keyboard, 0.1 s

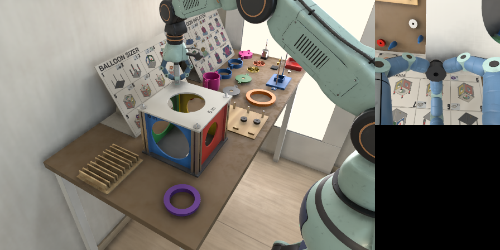R -42 491 920, 0 100 1, -83 0 -55, 22, tips 0 -21 131, 16 8 131, -16 7 131. Base. Camera 690, 0 60 80, 100 0 0

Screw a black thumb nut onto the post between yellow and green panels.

> w1 e13 x15
